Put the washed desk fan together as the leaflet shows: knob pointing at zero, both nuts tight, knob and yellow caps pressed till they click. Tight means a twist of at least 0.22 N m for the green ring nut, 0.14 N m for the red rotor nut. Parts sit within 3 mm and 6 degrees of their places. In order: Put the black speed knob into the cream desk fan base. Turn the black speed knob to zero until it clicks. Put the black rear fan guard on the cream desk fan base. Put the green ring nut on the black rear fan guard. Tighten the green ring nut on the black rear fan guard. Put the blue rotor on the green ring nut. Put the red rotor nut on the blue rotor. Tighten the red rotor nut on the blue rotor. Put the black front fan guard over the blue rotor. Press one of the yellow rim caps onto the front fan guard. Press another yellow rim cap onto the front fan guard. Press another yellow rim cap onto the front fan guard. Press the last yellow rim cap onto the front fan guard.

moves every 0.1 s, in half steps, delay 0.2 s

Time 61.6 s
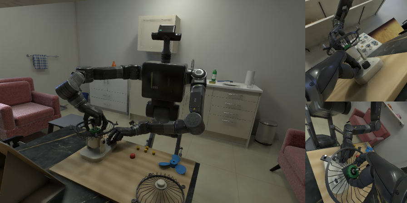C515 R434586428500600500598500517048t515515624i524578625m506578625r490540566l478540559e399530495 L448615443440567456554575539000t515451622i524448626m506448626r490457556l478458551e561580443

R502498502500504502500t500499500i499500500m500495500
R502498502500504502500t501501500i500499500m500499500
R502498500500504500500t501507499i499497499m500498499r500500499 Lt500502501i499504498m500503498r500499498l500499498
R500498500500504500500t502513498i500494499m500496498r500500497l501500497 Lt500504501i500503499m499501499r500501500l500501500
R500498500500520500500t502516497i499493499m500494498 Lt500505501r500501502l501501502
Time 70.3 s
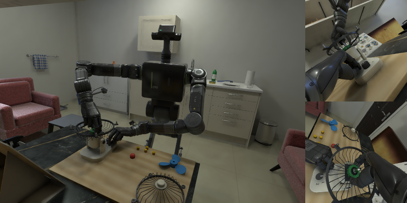C515 R434588428500600500556500417041t515518624i524575625m507574625r490541558l479540553e390523517 L448615443440567456554575539000t515452621i525450626m505450625r490457556l478458551e561579443

R502500500502580500500t503514498i499493499r499501499l500501499 Li498504498r500501503
R502500500500582502500 Lt501499500m500504498
R504500500500594502500 Lt501498500i498505498
R504500500500606502500e523506428 Lt501497499i497506498m500505498r500500499
R504498498500614500500 Lt501496499i497507498
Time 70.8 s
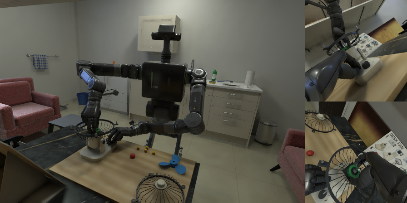C515 R434588428501600501494501400041t515518624i524575625m507574625r490543556l478541551e390524516 L448615443440567456554575539000t515451621i525449626m506448625r490458559l478459553e561579443

R502498498500618502500e547506399 Lt501495498i497508497m500506497l500500499
R502500498502618502500 Lt501494497i497509496m500507496r500499498
R504500500502618502500m499495499e560506404 Lt501495498m500506497l500499498
R504500500502618502500e566482409 Lt500504501i500503499m499501499r500499498l500499498
R504500500502618502500e567456419 Lt499505501i500503499r499500500l501500500
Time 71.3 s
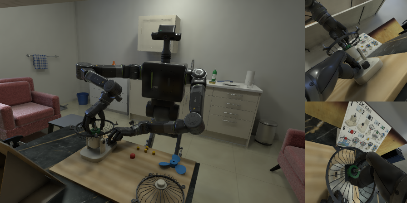C515 R434588428501600499414500449042t514517624i523574625m507574625r490543556l478541551e399526495 L448615443440567456554575539000t515451622i524448626m506449625r490458558l478459552e561579443

R502500500504618500500t505515497e570442429 Li500502500m499500500r500501502l501501502
R502500500502616500500e568438441 Lr500501503l501501503
R502498498502586500500e552456461 Lt499505501r500501503
R502498498502540500500 Ll500501502
hold
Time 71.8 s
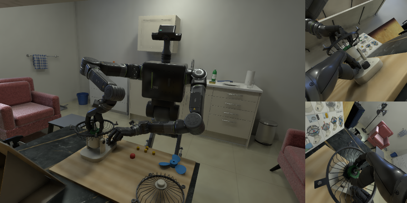C515 R434588428500600499411500546041t514518624i523574625m506574625r490543556l478541551e415516477 L448615443440567456554575539000t515452621i525448626m505448626r490458558l479459553e561580443

R502498500500502500500
Lr500500501
Lt500499499i499505498m499503498
Rt503509499i500495499m500496499 Lt500495497i498507497m499505497r500500498l500499499
Rt501502500i500499500m500499500 Lt500499500i499503499m500502499l501499498
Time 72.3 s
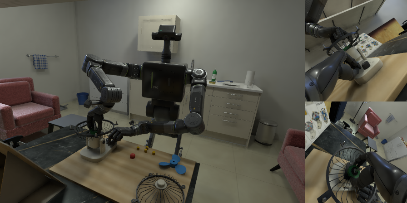C515 R434588428499600499421500562041t514518624i523575626m506574625r490543556l478541551e418513475 L448615443440567456554575539000t515453621i525448626m505448625r490459560l478460555e561579443

R502498500502498498500t500499500i500501500m500501500 Lt500504502i499500500m501499501
R502498500502496498500t500499500i500502500m500502500 Lt500501501i499503499m501501499
R502498500500492498500t500498500i500502500m500502500 Lt500500501m500502499
R502494500500484500500t501498500i500503500m500503500 Lt500498500i498505498m500503498
R502490502500466500500t501496500i500504500m500504500r500499502l500499501 Lt501497500i498505498m500504498r500499500
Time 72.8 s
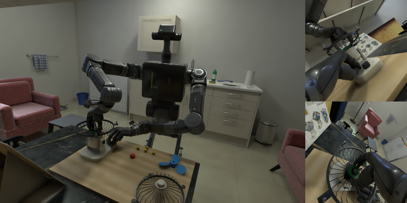C515 R434588428500600500420500561045t513516624i523576626m505576625r490543556l478541551e418513475 L448615443440567456554575539000t515452620i525449626m505449625r490459558l479459553e561579443

R502492502500434500500t501497500r501497503l501497503 Lt501496499i497506498
R502496502500408500500m501502500r500498506l501498505e472472532 Lt501495499i497507497m501506497r500499499l500500499
R502496502500394500500r500499504 Lt501494498i497508497
R502496502500392500500r500500503 Lm500506497r500499498l500499499
R502498502500392500500r500500502l500501503e448484566 Ll500499499
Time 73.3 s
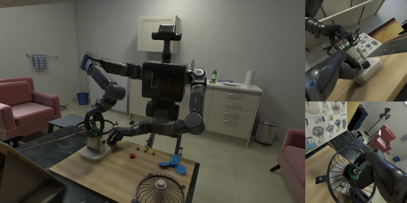C515 R434587428500600500402500522053t514513624i523581626m506580625r490540559l479539554e414510479 L448615443440567456554575539000t515451621i524449626m506449625r490458558l479459553e561579443

R502498502500394500500r500500502 Lt501494498
R504498502500392500500r500500502l500500502e440508586
R502498502500392500500r500500502l500500501
R500498502500394500500r500500502l500500501
R500496502498396498500r500500502 Lt501498499i498506497m500505497
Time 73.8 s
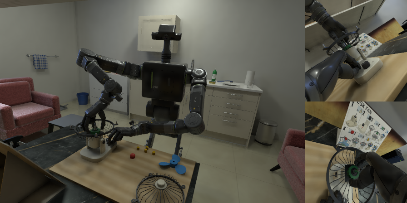C515 R434587428500600500427500432053t515512624i523581626m506581625r490540564l478540558e401507496 L448615443440567456554575539000t515451621i525449626m506449625r490457556l478458551e561580443

R502496502498408498500 Lt501496498i497507497
R500496500500420498500l501499501e489490539 Lt501495498m500506497
R500498500500426498500 Lt501494498i497508497
R500496498498434500500
R500498498498442500500e493518511
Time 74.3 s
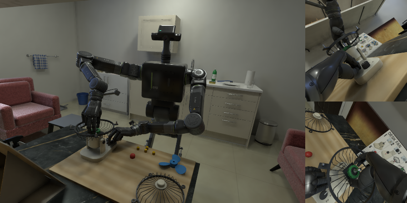C515 R434587429500600501503501400053t515512624i523581626m506581625r490540566l478539559e393509513 L448615443440567456554575539000t515451621i524448626m506449625r490457556l478458551e561580442

R500496498500444500500e489542509
R500498500500440500500e488564505 Le496500500
R502498502500432500500e492570499
R502498502500426500500e499572484 Lt500502501i499504499m499502499r499499498l500499498
R502498500500416500500 Lt499505501i499503499m499501499r499500500l500501500
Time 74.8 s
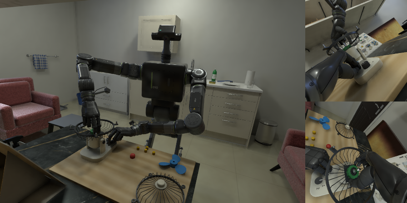C515 R434587428500600500554501416053t515512624i523581626m506581625r490540566l479539560e391515515 L448615443440567456554575539000t515451622i524448626m506449625r490457556l478458551e561580443

R502500500500402500500 Li499503499r500501502l501501502
R504498500500394498500 Li499503499m500501500r500502504l501502503
R504498500500392500500 Lt500505501l501501503
R504496500500416500500 Li500502499m500501500r500501502
R502496500500458500500 Lm500500499
